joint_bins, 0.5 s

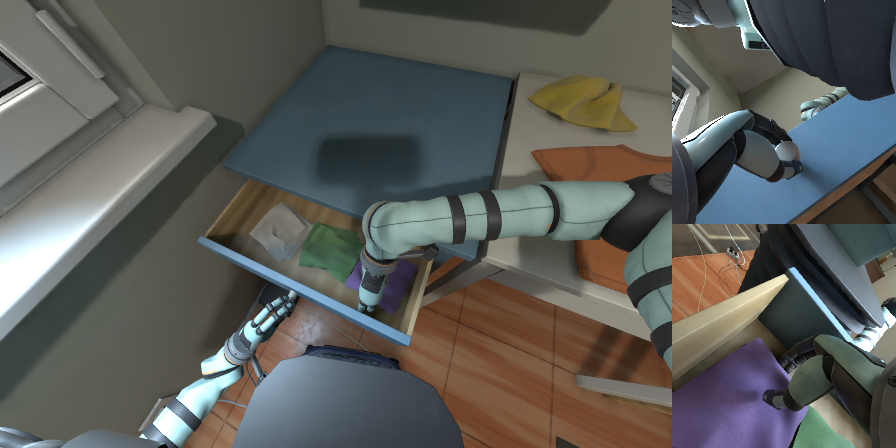R joints 93 39 -88 112 121 -79 -52, 360 -26 642, 16 -5 -99, -94 30 -17, 35, tips 12 16 104, 18 63 105, 3 63 105. L joints -21 24 -18 109 -30 71 1, 303 147 662, 76 -64 -14, -11 8 -99, 26, tips 14 -22 105, 19 -59 105, 3 -63 105. Torso joints 83. Base. Head 9 41. Camera 259 13 1149, 45 11 -89, 14 -99 -6

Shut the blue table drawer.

132 131 131 131 135 126 129 156 128 126 128 128 129 128 128 129 128 128 128 128 128 128 128 128 37 128 128 128 128 128 128 128 128 128 128 128 128 128 128 128
